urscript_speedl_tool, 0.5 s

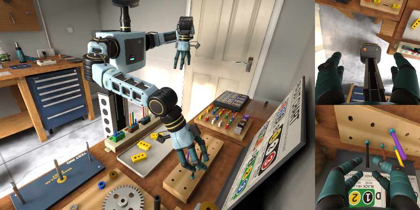R 134 378 358, 53 82 -23, 40 0 92, 21, tips 19 -19 131, 19 19 131, -19 18 131, -19 -19 131. L 152 221 964, 0 100 0, -48 0 -88, 112, tips 19 66 131, 19 -66 131, -19 -66 131, -19 66 131. Base. Camera 482, 1 46 89, 100 -2 0

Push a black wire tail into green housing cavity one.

speedl(in_tool([0.000, 0.000, 0.000, 0.00, 0.00, 0.00]), a=5) # right
rq_move(255) # right
set_thumb([0.000, 0.021, 0.000]) # right
set_index([0.000, -0.022, 0.000]) # right
set_middle([0.000, -0.058, -0.029]) # right
set_ring([0.000, 0.058, -0.032]) # right
speedl(in_tool([0.000, 0.000, 0.000, 0.00, 0.00, 0.00]), a=5) # left
rq_move(0) # left
set_thumb([0.000, 0.000, 0.000]) # left
set_index([0.000, 0.000, 0.000]) # left
set_middle([0.000, 0.000, 0.000]) # left
set_ring([0.000, 0.000, 0.000]) # left
set_base([0.000, 0.000, 0.000])
